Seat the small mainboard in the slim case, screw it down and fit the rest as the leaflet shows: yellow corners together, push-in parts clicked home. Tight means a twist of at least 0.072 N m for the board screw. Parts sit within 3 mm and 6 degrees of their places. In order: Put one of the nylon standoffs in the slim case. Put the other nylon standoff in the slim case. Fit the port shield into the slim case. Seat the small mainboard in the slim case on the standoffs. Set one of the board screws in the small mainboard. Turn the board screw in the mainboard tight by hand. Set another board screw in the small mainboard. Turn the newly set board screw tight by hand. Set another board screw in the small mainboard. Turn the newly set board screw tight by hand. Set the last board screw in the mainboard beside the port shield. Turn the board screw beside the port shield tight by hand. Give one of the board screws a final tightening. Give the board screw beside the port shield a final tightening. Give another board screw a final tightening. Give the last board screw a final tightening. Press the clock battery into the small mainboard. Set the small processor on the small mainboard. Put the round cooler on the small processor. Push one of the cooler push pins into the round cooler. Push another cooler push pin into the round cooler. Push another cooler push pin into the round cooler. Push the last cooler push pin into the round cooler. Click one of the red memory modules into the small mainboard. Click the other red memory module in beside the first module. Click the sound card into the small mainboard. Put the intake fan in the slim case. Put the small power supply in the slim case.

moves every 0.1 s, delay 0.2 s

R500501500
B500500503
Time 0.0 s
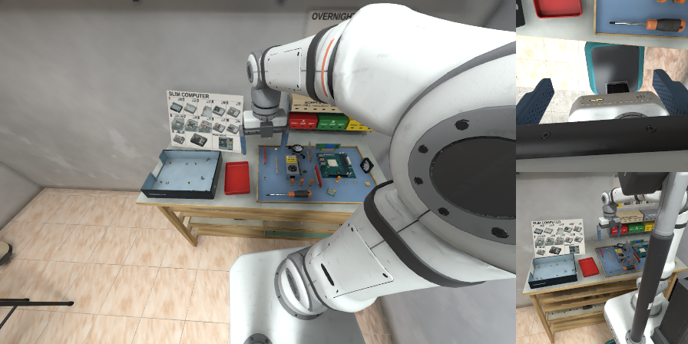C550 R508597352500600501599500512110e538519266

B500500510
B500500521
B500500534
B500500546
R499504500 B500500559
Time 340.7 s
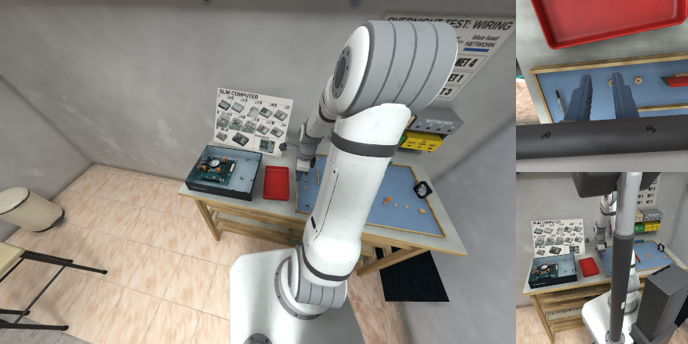C550 R554652367500600500521500598022e543526306

R554504489
R554504489
R554504490
R554504489
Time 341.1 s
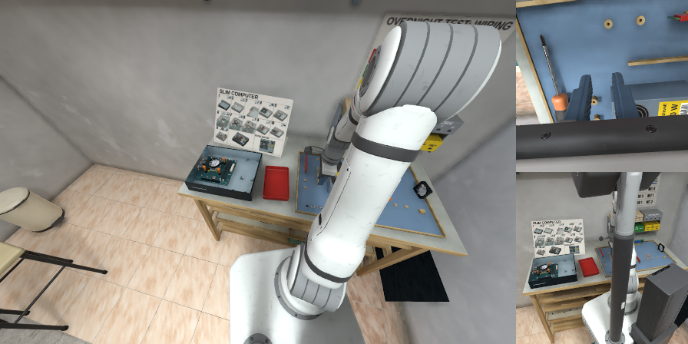C550 R577652362500600500521500598022e552526304

R554504489500500500500
R555504489
R555504490
R555505490
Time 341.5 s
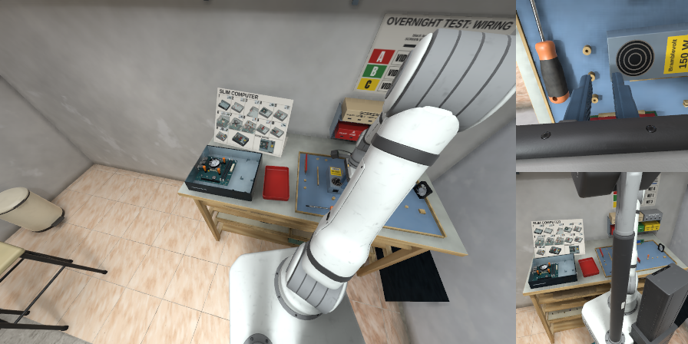C550 R600652357499600500521500598022e562528304

R555506489
R555507489
R553509489
R550511490
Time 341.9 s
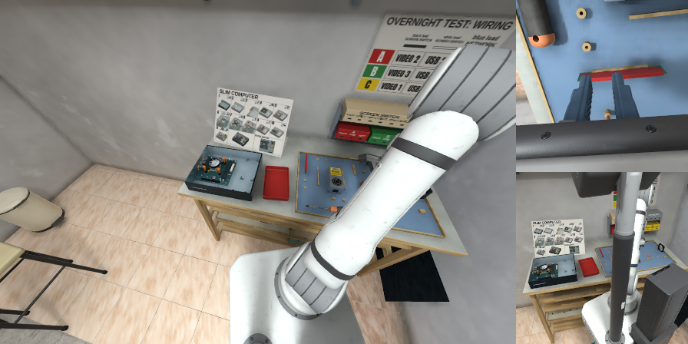C550 R626653352499600500521500598022e574533305

R546513491
R534516494
R520517496
R508512498
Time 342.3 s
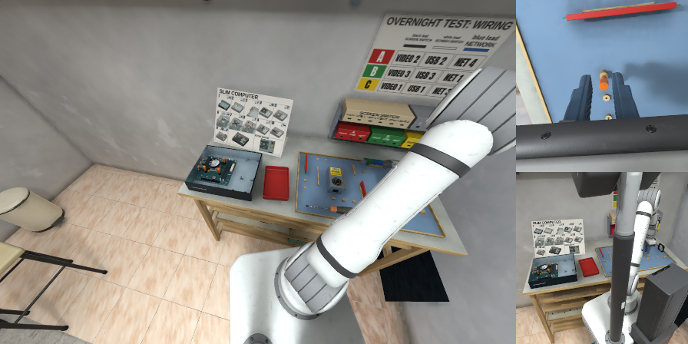C550 R643658348499600500521500598022e585539306

hold
R500504500
hold
R500505501
R500510501
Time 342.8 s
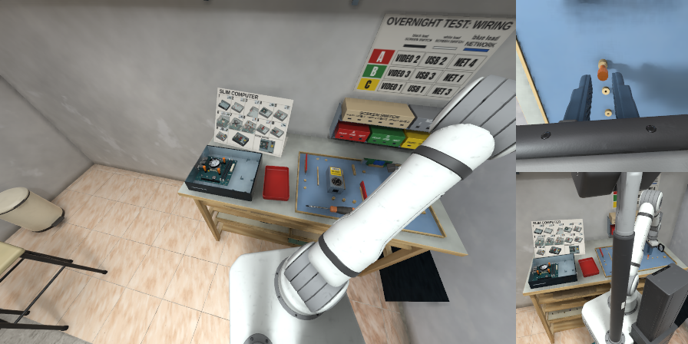C550 R645659348500600500521500598022e588541307

R501515501
R501517500
R500514500
R500510500
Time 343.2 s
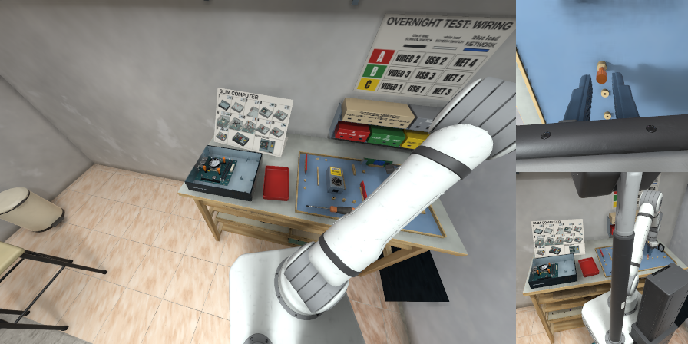C550 R645662348500600500521500598022e589543308

hold
R500504500
hold
R500503500500500500478
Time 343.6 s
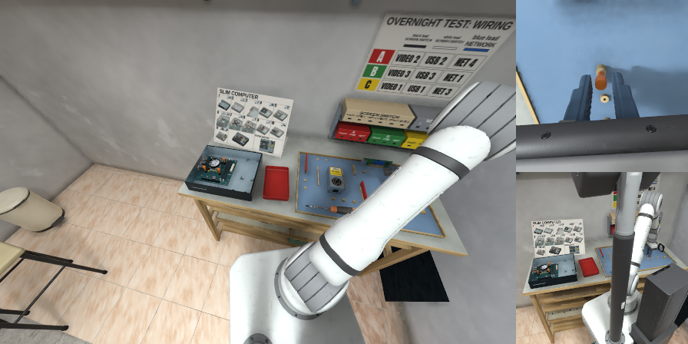C550 R645664348500600500521500598022e590543308

hold
R500504500
hold
hold
hold
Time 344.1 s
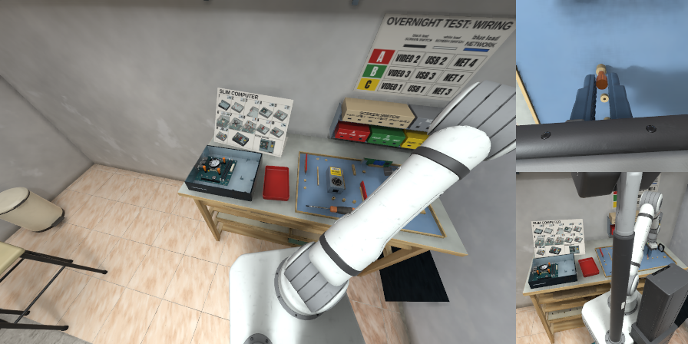C550 R645664348500600500521500598012e590543308

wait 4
R500505500
hold
hold
R500499500
R500493500
R500487500
R500486500
R500491500
